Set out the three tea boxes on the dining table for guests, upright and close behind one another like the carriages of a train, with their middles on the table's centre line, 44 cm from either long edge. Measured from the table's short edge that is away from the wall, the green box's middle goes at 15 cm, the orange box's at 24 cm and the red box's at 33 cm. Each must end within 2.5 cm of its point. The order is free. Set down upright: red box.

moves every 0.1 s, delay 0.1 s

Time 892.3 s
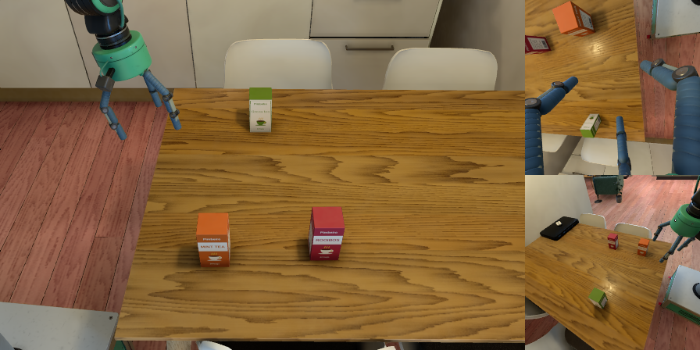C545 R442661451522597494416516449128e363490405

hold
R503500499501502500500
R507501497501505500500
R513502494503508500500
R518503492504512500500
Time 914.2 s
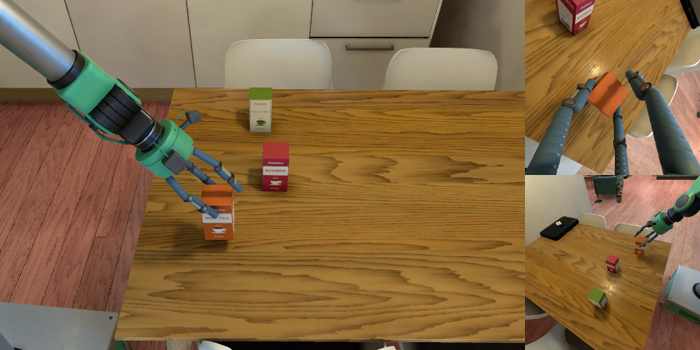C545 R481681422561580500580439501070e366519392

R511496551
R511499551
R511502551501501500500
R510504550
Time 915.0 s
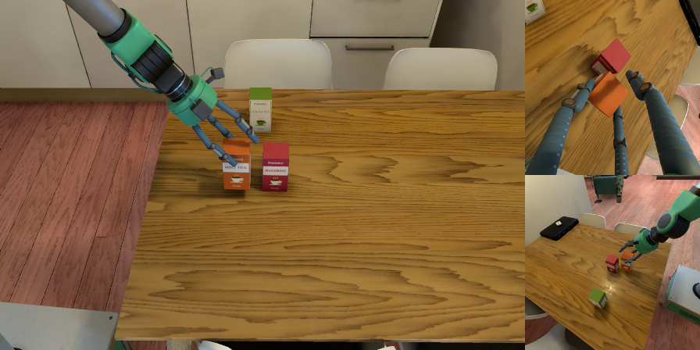C545 R489684459560580499580440499070e382521414

R503509516
R501509508
R500505503
Re503499504
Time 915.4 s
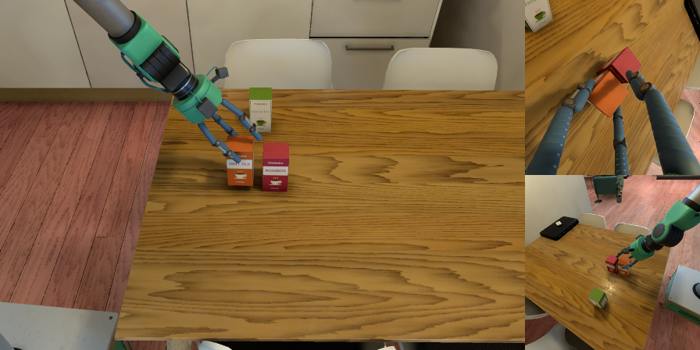C545 R491688465560580499580440499070e385526420

hold
hold
hold
R499500500
R499505500
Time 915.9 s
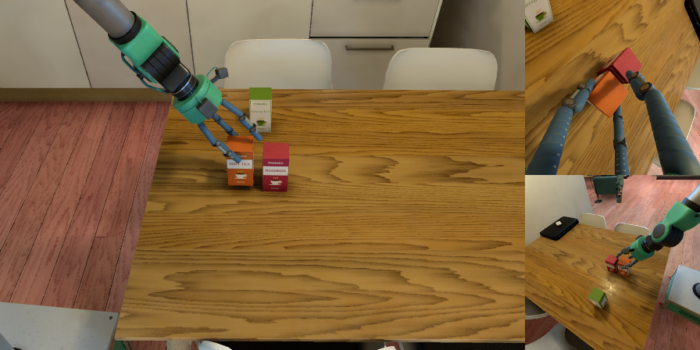C545 R491688465561580500580439499070e386526420

R499509499
R499511499
R500508500
R499506500
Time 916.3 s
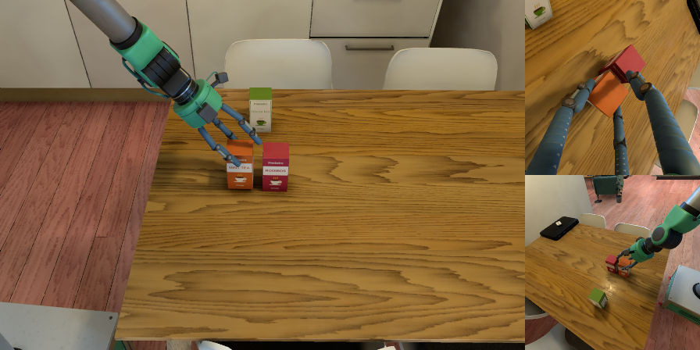C545 R491691465560580500580440499070e387528420

R499504500500500500523
R500501500
hold
hold
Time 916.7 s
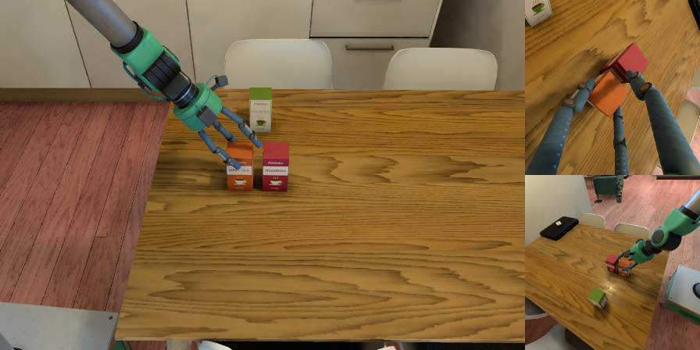C545 R490693465561580500580439499071e387530421

hold
hold
hold
hold
R500490501500500500534
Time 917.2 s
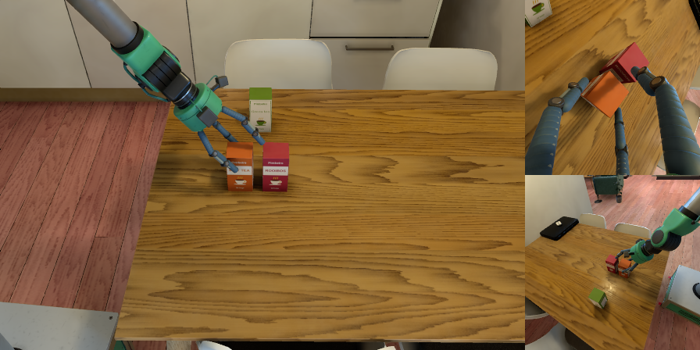C545 R490693465561580500580439499094e387530421

R500479503
R501467511
R503464520
R506466534
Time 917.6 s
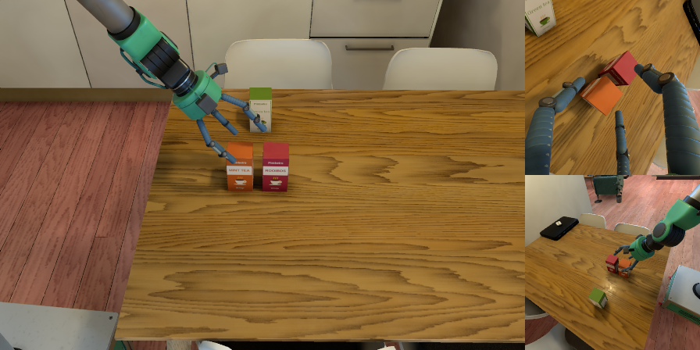C545 R491684468561579500579439499118e386524420

R507474544499500499500
R508484552
R508492554500500499500
R510497555
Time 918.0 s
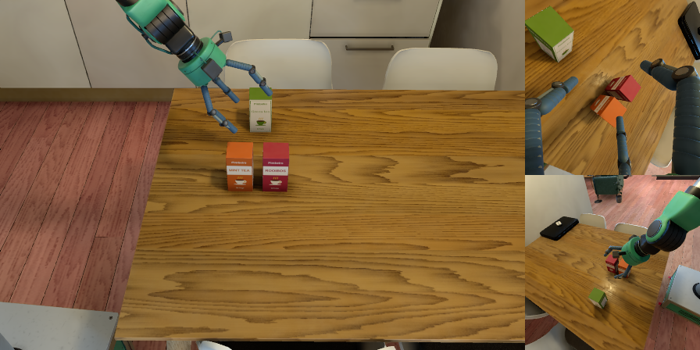C545 R494674486561579499579439500128e386519429

R509502555501499499500
R510504556
R510507553500499499500
R509508548500499499500
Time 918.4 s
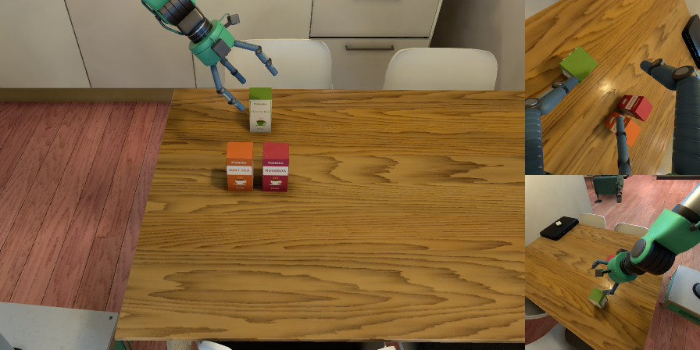C545 R498676512562578499578438500128e391528446

R507509540
R506508528
R506508517501499499500
R504504507
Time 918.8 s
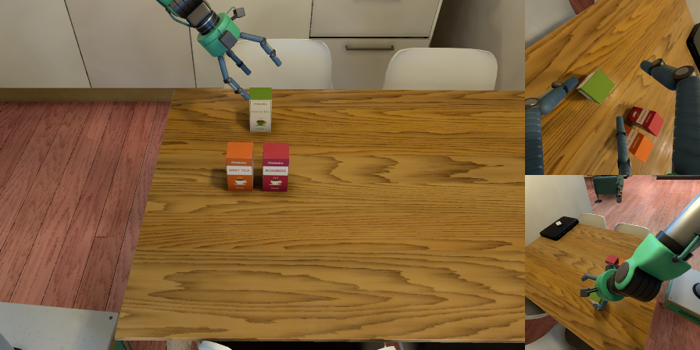C545 R500680524562578499578438501128e393534453

R501500502
hold
hold
hold
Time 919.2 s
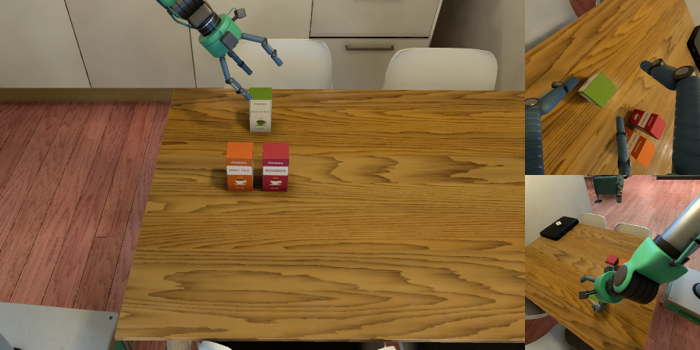C545 R501680525563578500578437501128e394535454

R504509501
R507519502
R507528502
R504526501501500500463
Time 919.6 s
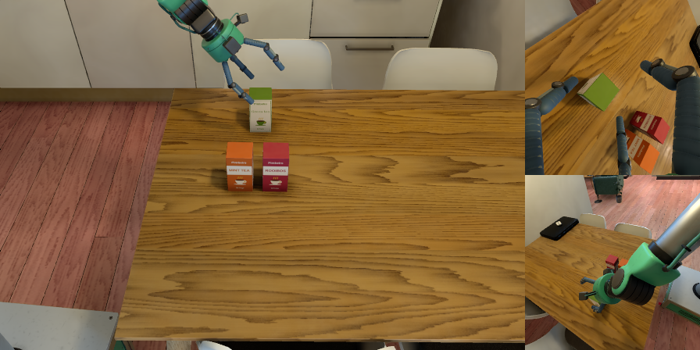C545 R503685526563578500578437501128e395538455

R502520500
R501515500
R500507500
hold
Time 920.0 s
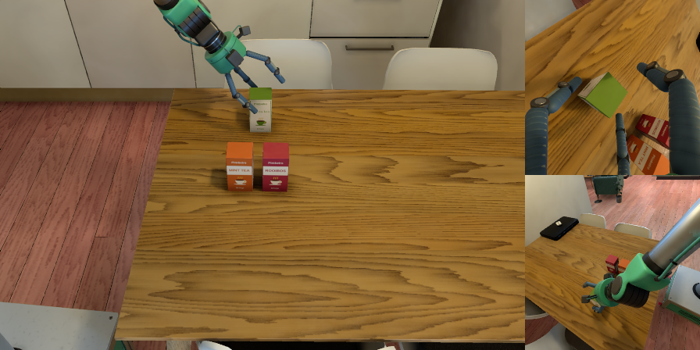C545 R504694526563578501578437500093e398545457

hold
hold
hold
R500499499500499500492
R500499499500499499478
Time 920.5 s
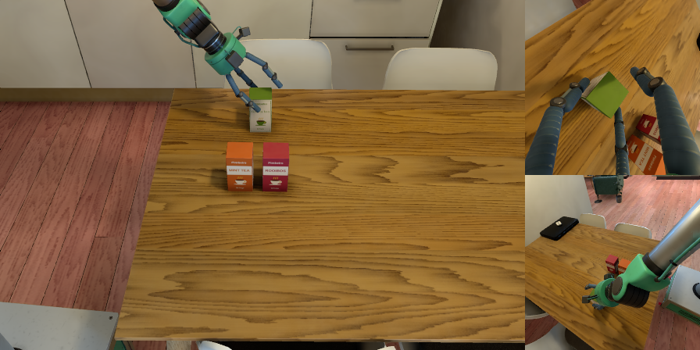C545 R504694526563578501578437500091e398545457

hold
hold
hold
hold
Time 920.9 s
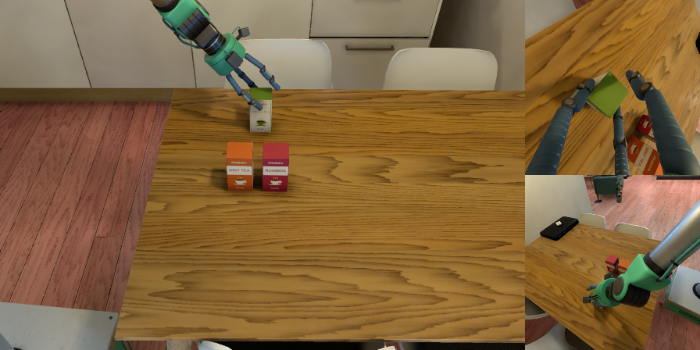C545 R504694526563577501577437501071e398545457

hold
R498493500
R495486499
R486478498
R475476496e481477491
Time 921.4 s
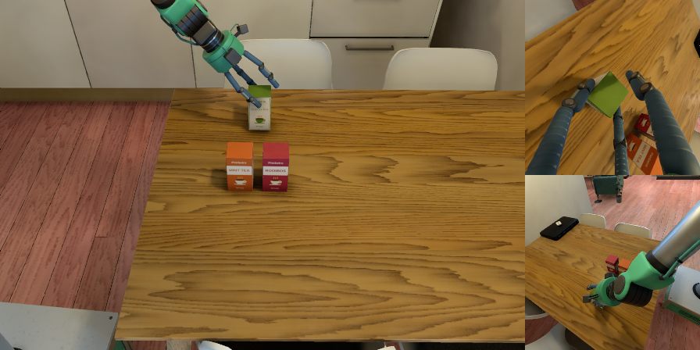C545 R502690525564577501577436501070e397543457

R462477491e473473489
R453480485e470471487
R450485479499501501500
R451490473
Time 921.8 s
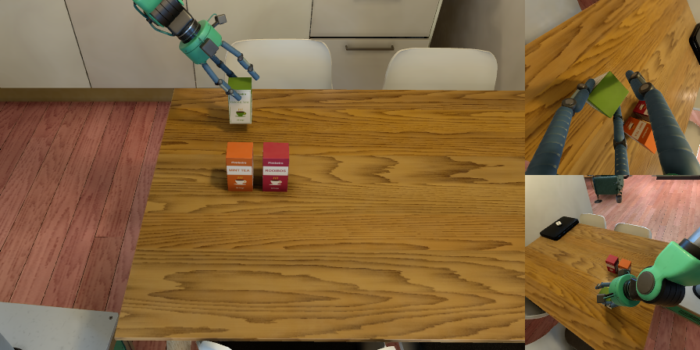C545 R484681520564577501577436501070e384530450

R455495465
R460497457
R468500452500501501500
R476503449
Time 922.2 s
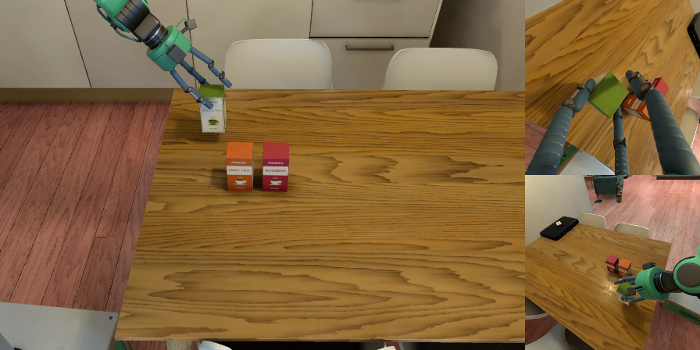C545 R469679506563577501577437501070e376523443

R486505445499502501500
R493506443
R501507445
R506509448
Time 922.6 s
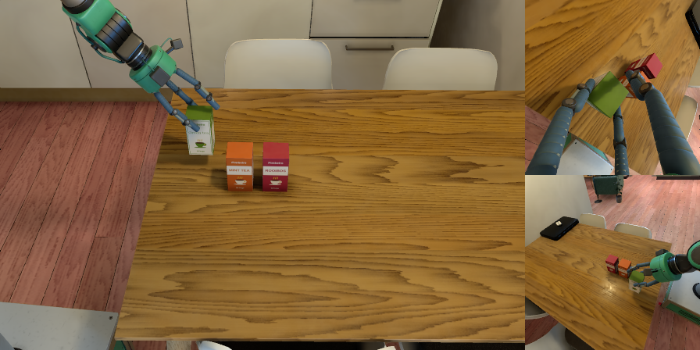C545 R464682481563578500578437500070e372517428

R510509457
R509510467
R507508479
R504508487
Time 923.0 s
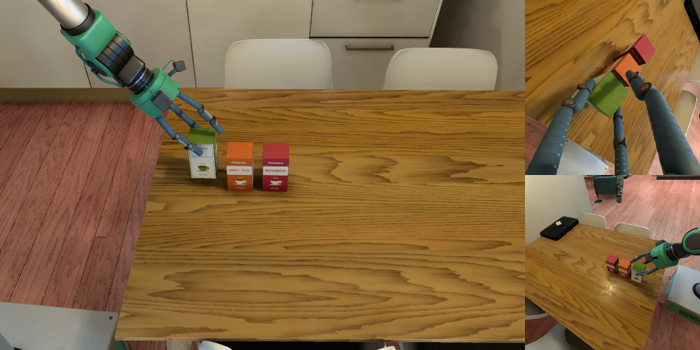C545 R468686467563578500578437500070e374519421

R502505495
hold
R500498500
hold
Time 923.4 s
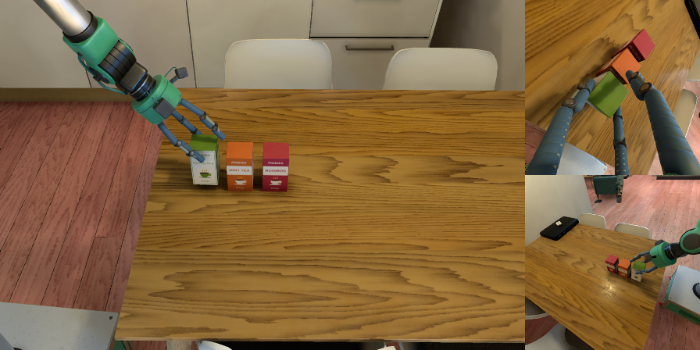C545 R468688465563578499578437500070e375520421

hold
R500501500
R500505500
R499510499
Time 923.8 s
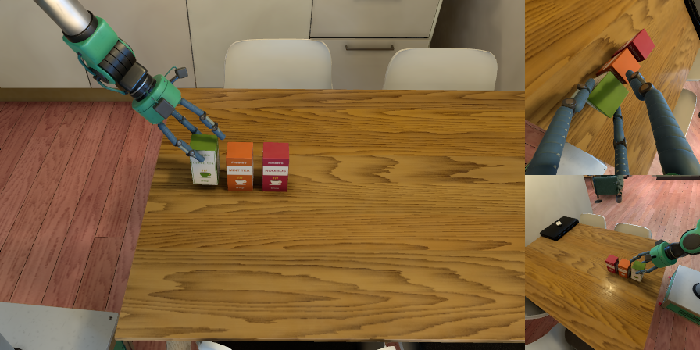C545 R468688465563578499578437500070e375520421

R499511500
R499509500
R499507500
R500504499500500500524
